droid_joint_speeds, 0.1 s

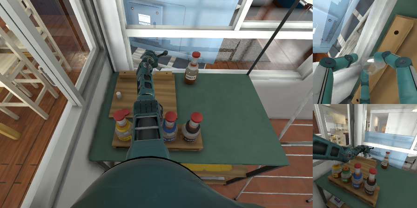R joints 3 52 35 -66 -16 -112, 823 -89 118, 62 -20 -76, -72 23 -65, 41, tips 0 -25 152, 26 15 153, -26 15 153. Torso joints 625. Base. Head -8 55. Camera 101 -10 729, 57 -8 -82, -14 -99 0

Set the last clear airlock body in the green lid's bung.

[0.00, -0.08, 0.45, 1.05, -0.20, -1.10, 0.86, 0.000, 0.034, -0.011, -0.051, -0.021, -0.011, 0.042, -0.021, -0.011, 0.000, 0.000, 0.000, 0.00, 0.00, 0.00]
